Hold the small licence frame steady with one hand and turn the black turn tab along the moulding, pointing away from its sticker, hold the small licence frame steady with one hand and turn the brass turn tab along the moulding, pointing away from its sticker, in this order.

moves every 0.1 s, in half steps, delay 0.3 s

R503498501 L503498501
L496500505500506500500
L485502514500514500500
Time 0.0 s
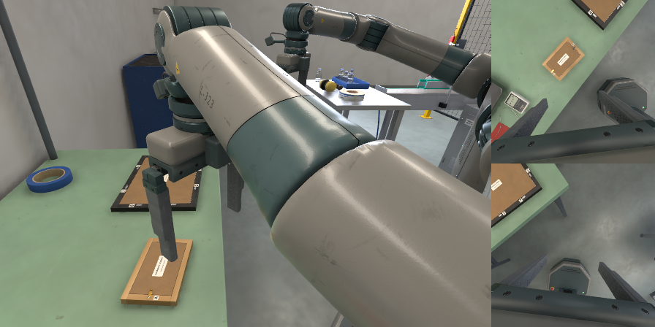C529 R539562458500600500563500578128e612504501 L486570326500600500563500578128e533526259

L467510527500528500500
L451518539500540500500
L435534551501554502500
L423550558501566502500
L420570561501574502500e450464575
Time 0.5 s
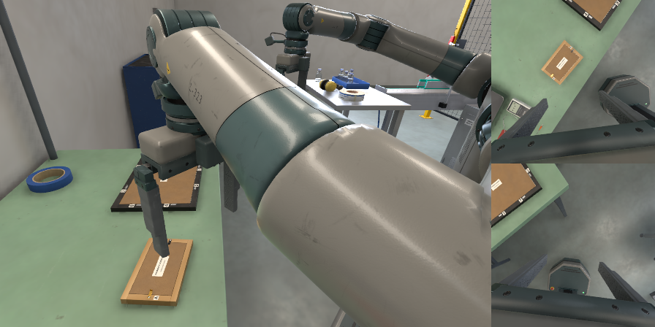C529 R539562458500600500563500578128e612504501 L483571329501600500570500571128e531524261

L425588557501578502500e451480574
L439592546499574503500e459502563
L457590533502564503500
L473572521502550503500
L487554513502536503500
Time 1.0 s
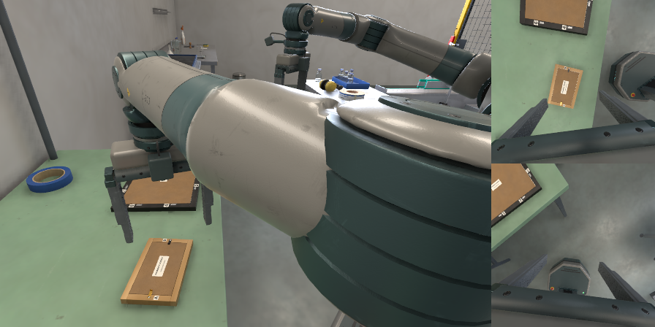C529 R538562458500600500563500578128e612504501 L467585341502600500596499528128e522516274

L495530508502522503500
hold
hold
hold
hold
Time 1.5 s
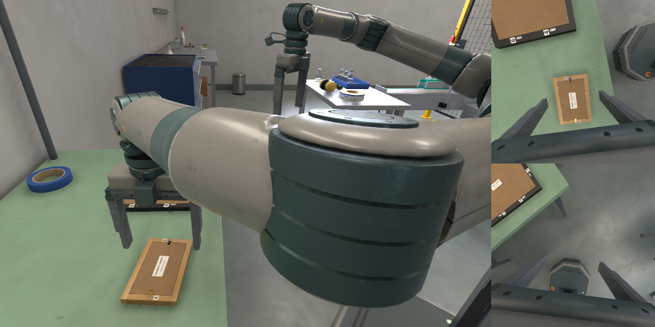C529 R539562458500600500563500578128e612504501 L461598345500600500600500497128e517519281

hold
L503498501
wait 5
L504494500
hold
hold
hold
L503498501
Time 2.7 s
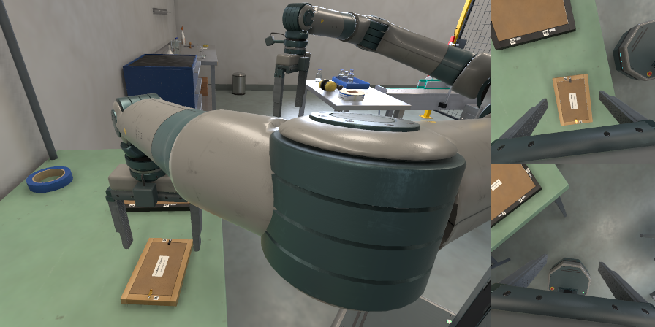C529 R538562458500600500563500578128e612504501 L461599345500600500600500497128e517520281

L503508498
L502520496
L502534496499502498500
L502542496
L502540499
L503536501498502501500
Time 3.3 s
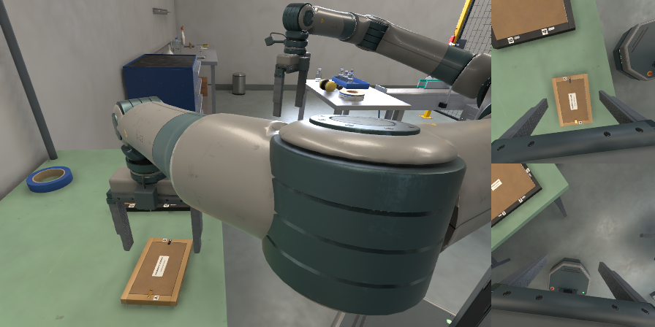C529 R539562458500600500563500578128e612504501 L461601344500600500600500497128e517520280

L503524501
L504516500e496514505
Le498514501
L502502499
hold
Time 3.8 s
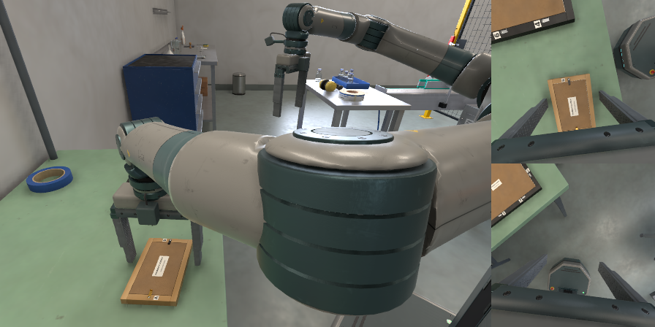C529 R538562458500600500563500578128e612504501 L461609344501600499600499496128e516523282

L503498501500500500460
L503496501500500500460
L503496501500500500461
hold
hold
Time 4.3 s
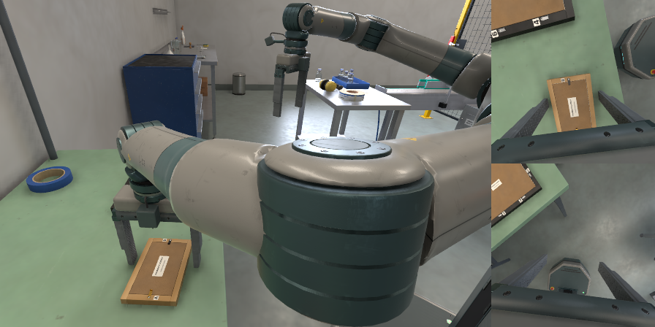C529 R539562458500600500563500578128e612504501 L461610344500600499600500496108e516524281

hold
R495500491498502504500 L503488501
R487500482496504505500 L503478501
R474504469492508510500 L504458502501504502500
R463504459491512512500 L506440506501506502500
R452508447487514517500 L512416521500512500500
R441512438484516519500 L521400539499514498500
R436518434483518522500 L534396571499518498500e484456540
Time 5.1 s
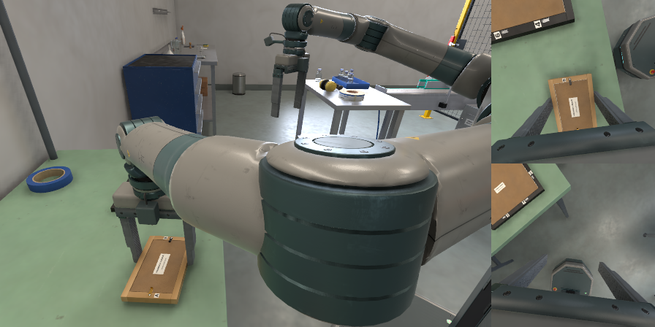C529 R536563456498600498565503576128e611505500 L461607344500600499600500495099e517524281

R433520433483520522500 L545410597500520500500e477450558
R435522432481520523500 L557432620500520500500
R437526431481520523500 L561454631500520500500
R437532435481518523500 L564474636500520500500
R439538434481518523500 L565486638500520500500e469470603
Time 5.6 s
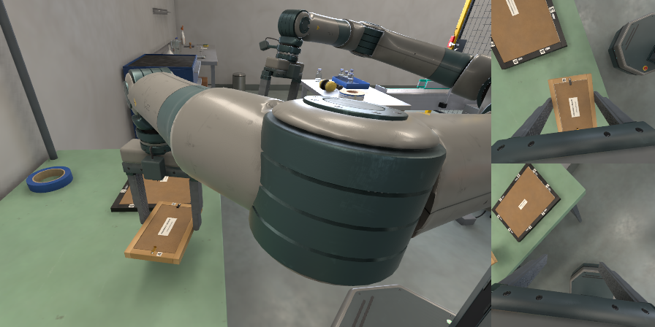C529 R524566443484598489572519567128e606509496 L466589354500600500599500484099e515517285

R440544440481520523500 L566494640500520500500e472472608
R447548443483520522500 L565496638502520499500e476474611
R457548456485516521500 L559496623502518499500
R468546466488514519500 L550498601502516499500
R479536477490510515500 L538498573500512500500
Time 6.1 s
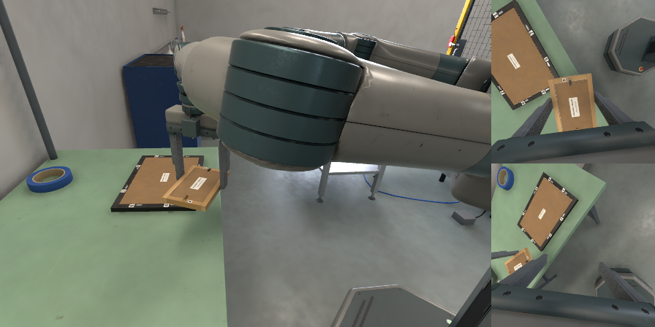C529 R510573429467592479576539552128e601518493 L478583383500600499595500470099e509510304

R489524486494508509500 L526498550
R496512493496504505500 L515496528501504502500
R501504497
hold
hold
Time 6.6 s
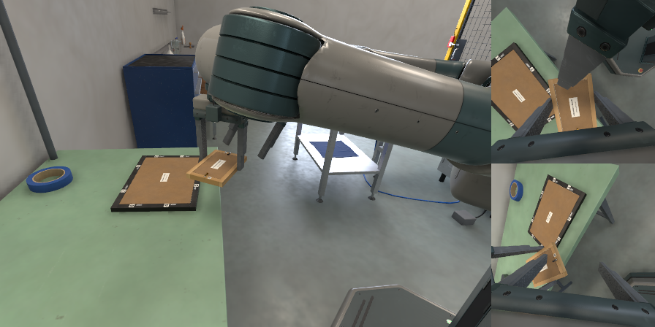C529 R502583422454585476575552540128e599527492 L488583404500600499592499460099e506507321

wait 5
R504496500
hold
hold
hold
R503510501
R503520501
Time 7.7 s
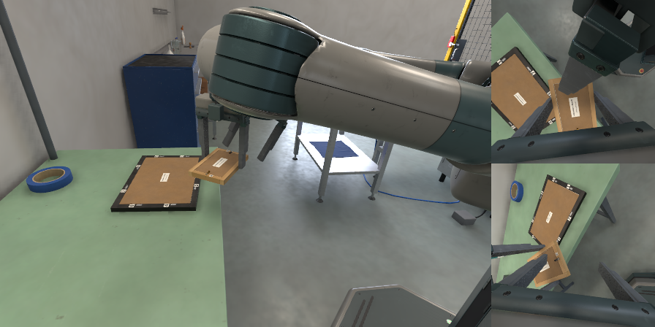C529 R502583421453585475575553539128e599528492 L488583405500600500591500459099e506507322

R504526500
R504520500
R506512499
R506508499
R509504499
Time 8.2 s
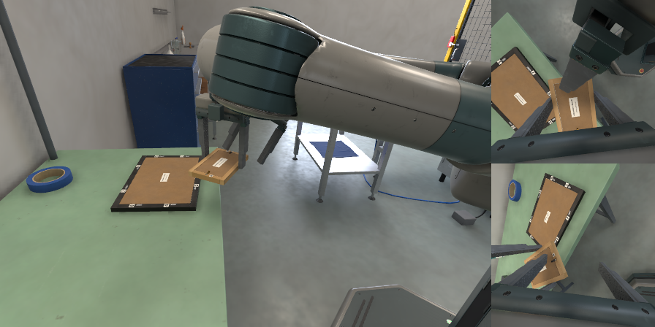C529 R502587421453585475575553539128e599529492 L488583405500600500591500459099e506507322

R510500501500498500500
R511498503501488502500
R508496505500476500500
R505498509500464500500
R505498511500456500500
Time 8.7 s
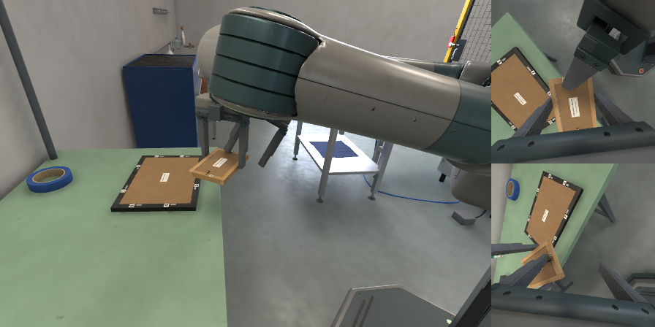C529 R503588421453585475575553540128e600531493 L488583405500600500591500459099e506507322

R501498513500452500500
R501498513500452500500
R498498513500452500500
R498498513500454500500
R497498514500454500500
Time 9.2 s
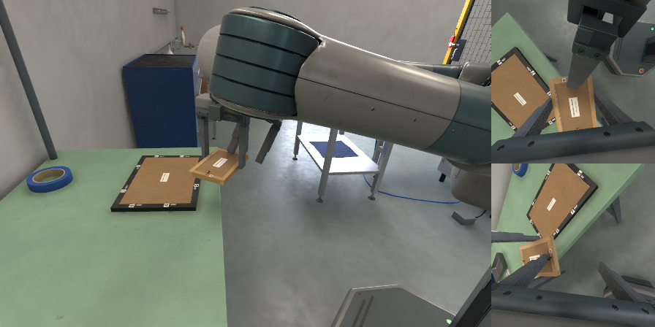C529 R503588423462585463561553559128e601534494 L488583405500600500591500459099e506507322

R495498515501458502500
R500498512501472502500
R505498509501486502500
R509498506
R509498506
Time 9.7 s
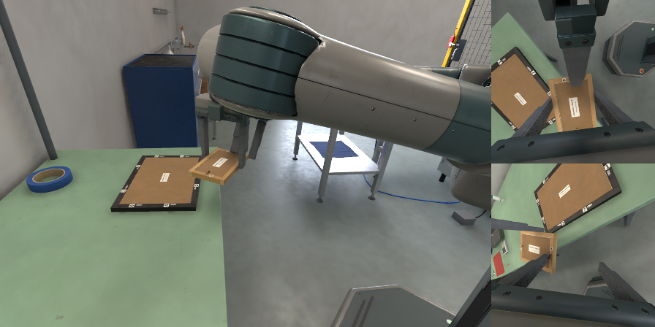C529 R502588426477585452538553576128e598538490 L488583405500600500591500459099e506507322

hold
R504498502
R502494499
R502488499
R505476504
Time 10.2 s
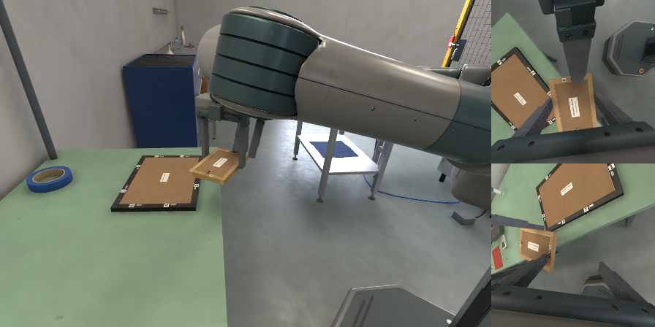C529 R503588427478585452535553577128e598539490 L488583405500600500591500459099e506507322

R508466509
R508470509
R506482506
hold
hold
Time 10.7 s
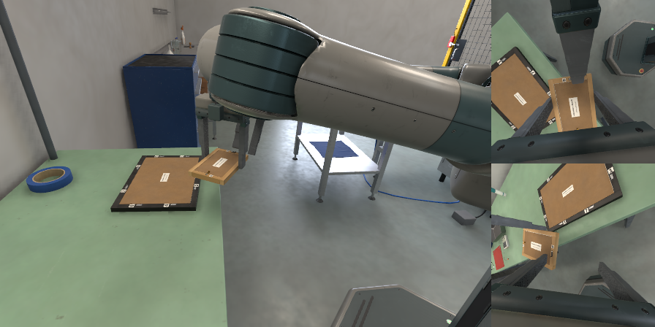C529 R503585428478585452535553577128e598537490 L488583405500600500591500459099e506507322

hold
hold
R520494514500506500500 L503496501500488500500
R533492524500514500500 L501496502500476500500
R544490527500526500500 L497496502500458500500e500496512
R547492516500536500500 L495496503500444500500
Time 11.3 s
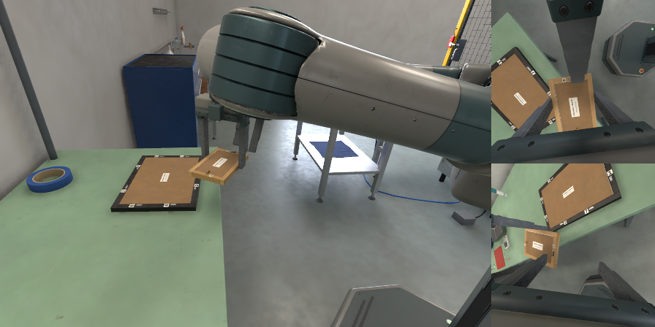C529 R503584428478585452535553577128e598536490 L488583405500600500591500459099e506507322

R546494495500546500500e542472547 L491496501500426500500
R545494477500554500500e533466536 L490496499500412500500e502490511
R542494465498558501500e522460521 L489496497500404500500e502488511
R538496458497560499500 L488496496500400500500e502486511
R529498455497562499500 L490498495498400501500
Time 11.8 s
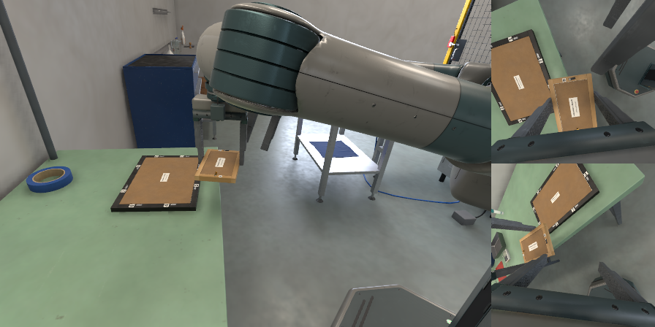C529 R512583432467585459552553567128e607533501 L487583406500600500600500496099e506506323

R521500450499562498500 L490498492498400501500
R513498445500562500500 L492496491500400500500
R507498446500562500500 L493496488501400502500e502494499
R497500445498562501500 L494496487500400500500e503490498
R488502446500562500500 L497496488500400500500e505486497
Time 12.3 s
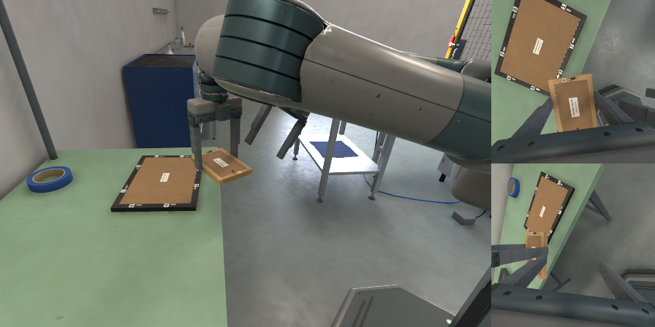C529 R517582423454585475574553541128e608524502 L484583405501600499581500558099e507503324

R485502448500562500500 L501498486500400500500e504488495
R485500453500562500500 L501496486500402500500e504488495
R488500461501556502500 L503498486500412500500
R487500468501546502500 L505496490500426500500
R485500479501534502500 L506496491500444500500
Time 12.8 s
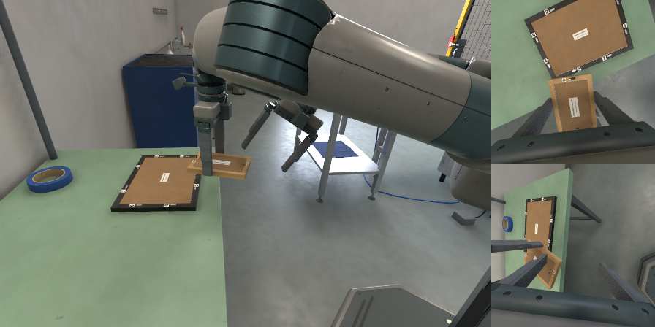C529 R516583411447585500585553500128e596519486 L482583402501600500513500599099e508501322

R482500485500522500500 L506496494500462500500
R487500494500512500500 L503496498500478500500
R495498496
hold
hold
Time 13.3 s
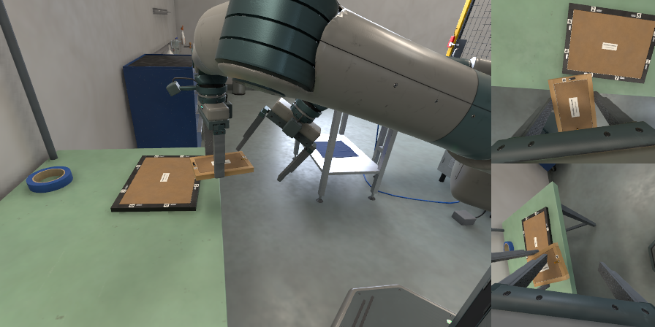C529 R512584405450585515581553476128e587518470 L483583400501600501467500594099e508499320

hold
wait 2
R503508501
R503518501
R504524500
R503520498
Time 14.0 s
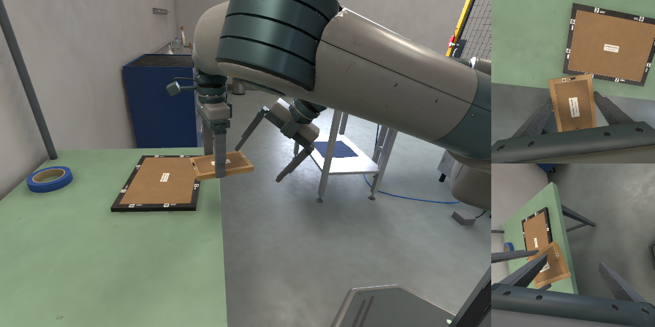C529 R512584405450585516581553475128e587518468 L483583400501600501464500593099e509499320

R503512498
R505508497
R507502496
R509500495
R509498495501488502500
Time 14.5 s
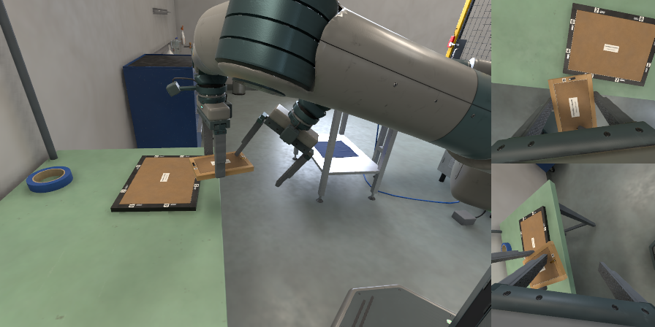C529 R512588405450585516581553475128e586521468 L483583400501600501464500593099e509499320

R511498498501476502500
R510498505500464500500
R511498510498456501500
R512498512498452501500
R512498512500450500500
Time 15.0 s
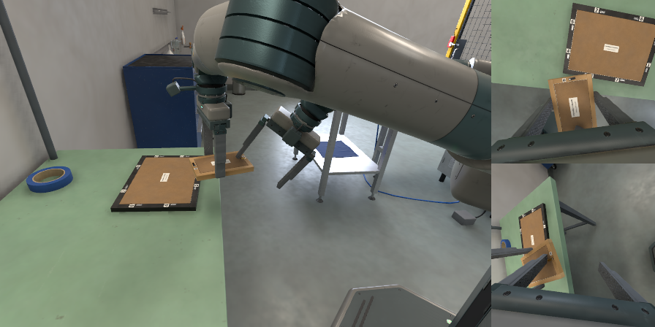C529 R513588404448585513582553480128e587521469 L483583400501600501464500593099e509499320

R510496513500452500500
R510498513499452498500 L502496499
R509498515499456498500
R509498515500458500500
R509498511500472500500
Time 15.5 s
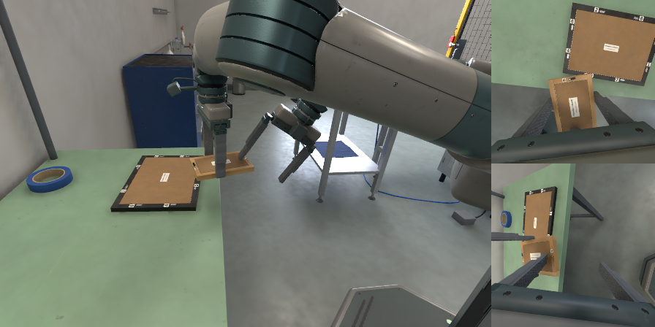C529 R514588406447584495584554508128e593522482 L483583400500600500465500594099e509499320

R510500505
R510498501
R509498499
hold
hold
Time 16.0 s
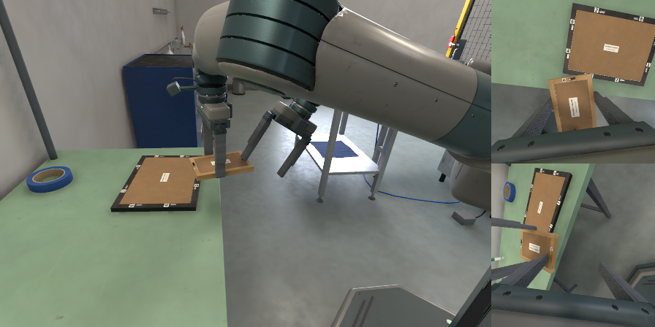C529 R516588409450584481579553530128e598524490 L483583400500600501464500593099e509499319

R502494499
R502488499
R504474500
R515460505
R542450514
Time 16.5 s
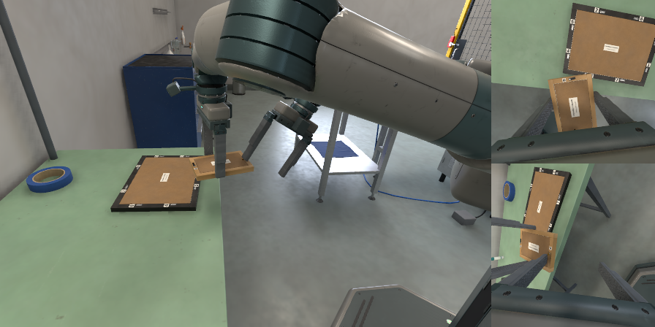C529 R516588408450585481579553530128e598524491 L483583400501600500464500593099e509499319

R568450524
R591460534
R599472536
R584482531
R563490523
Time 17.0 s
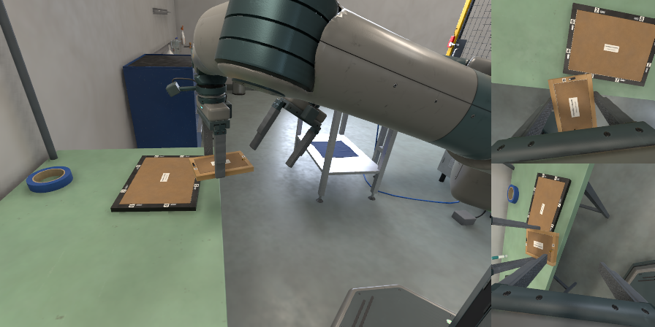C529 R523580411450584481579554530128e602519494 L483583400501600501464500593099e509499319

R537496510
hold
hold
hold
R488504496500504500500
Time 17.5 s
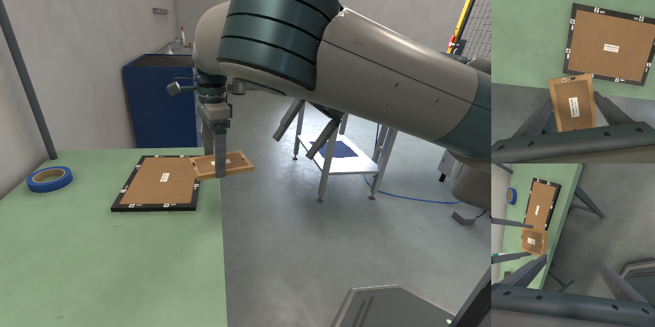C529 R537577416450584481579554530128e611516503 L483583400500600500464500593099e509499319

R467510488500510500500e471502471
R439520476500518500500
R417524468500526500500
R405528464500530500500
R405528464500530500500
R421522471501526502500
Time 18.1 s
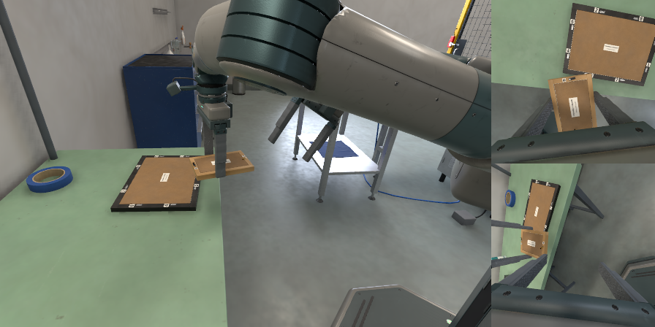C529 R532579415449585484581553526128e607516499 L483583400500600500465500593099e508499319

R443514479501518502500
R469506488
hold
R500498500499502503500
R503498501
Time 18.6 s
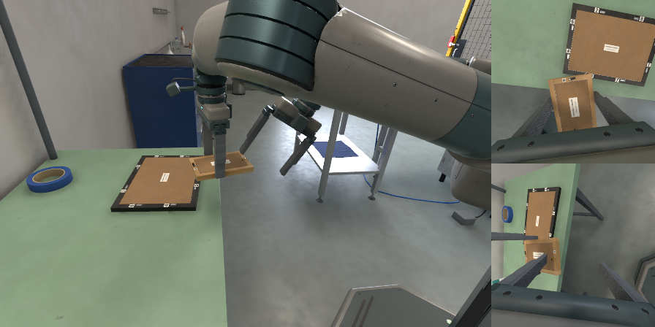C529 R514584407448585494585552510128e594520483 L483583400501600501464500593099e508499320

hold
R502498499500500500500
hold
hold
hold
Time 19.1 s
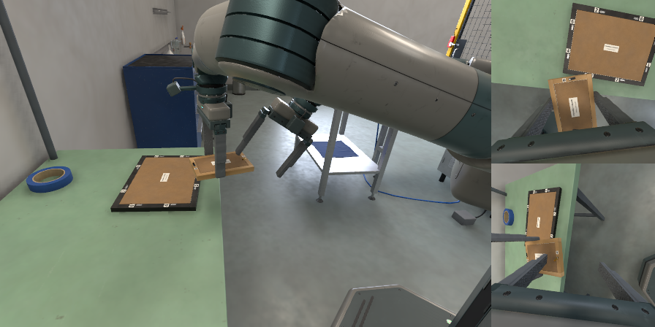C529 R512585407447585495584553508128e593520482 L483583400500600500465500593099e508499320

R503506501
R503512501
R503516501
R504514500
R504510500
R506508499
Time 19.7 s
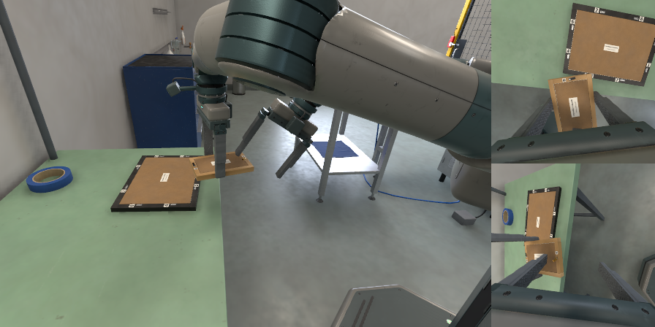C529 R512586407447585495585553508128e593521482 L483583400501600501464500593099e508499320

R509504499
R511500498500498500500
R512498500500490500500
R511496503500480500500
R510498505500472500500
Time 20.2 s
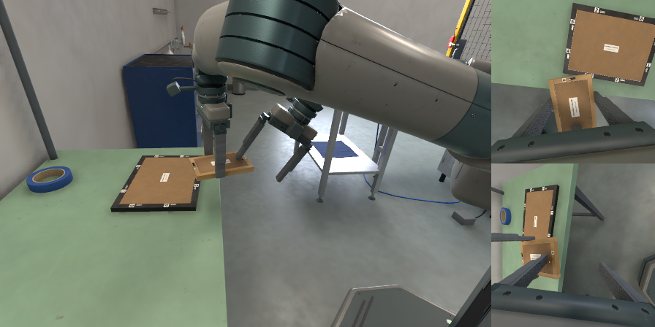C529 R513589407447585495585553508128e593523482 L483583400501600500464500593099e508499320

R510498508500470500500
R510498508500470500500
R510498508500474500500
R510498505500482500500
R511498503
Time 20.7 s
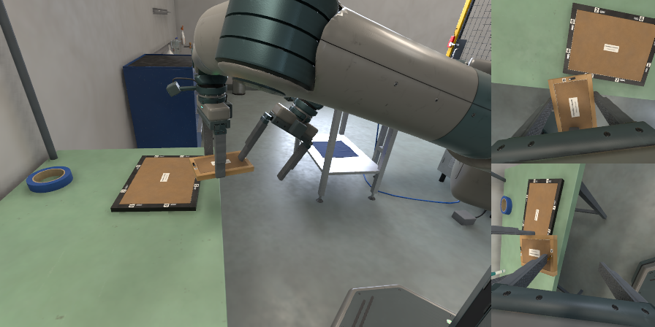C529 R514589407449585488583553520128e595523486 L483583400501600501464500593099e508499319

R510498501
R510498501
hold
hold
R500494500
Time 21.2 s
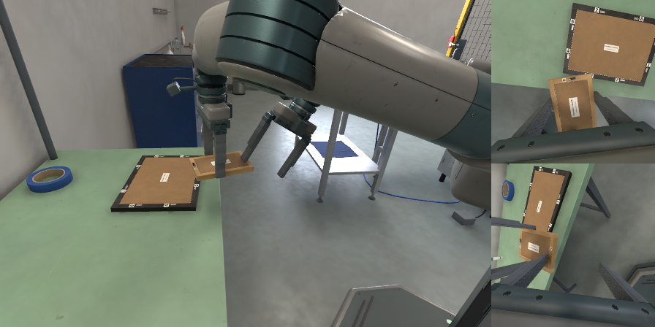C529 R516589408451585481579553530128e598524490 L483583400500600501464500593099e508499319

R500488500
R504474500
R515460505
R542450514e525464525
R568450524e539462542
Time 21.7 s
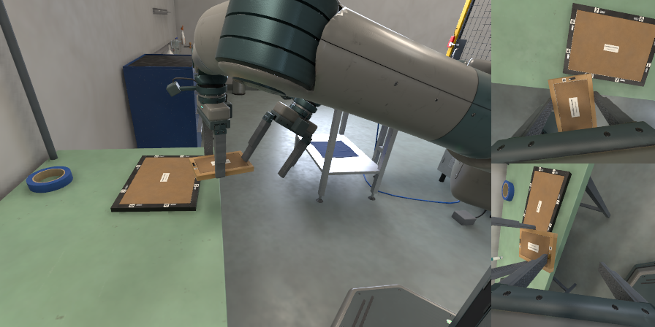C529 R516588408451585482580553530128e598524490 L483583400500600500464500593099e508499320

R592458533e552466555
R599472536e557476559
R586484530
R565492522
R535496511
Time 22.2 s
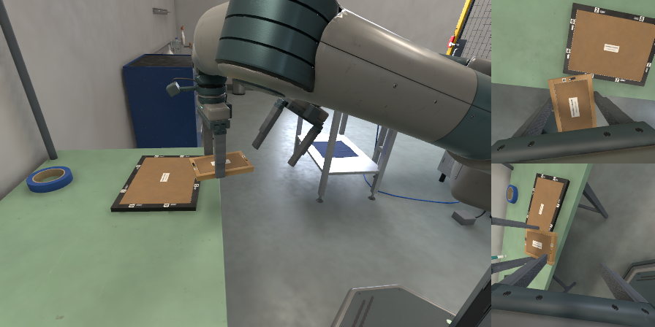C529 R525580412450585482579553530128e604517496 L483583400501600501464500593099e509499319

R518498506
hold
hold
hold
L499496487500510500500
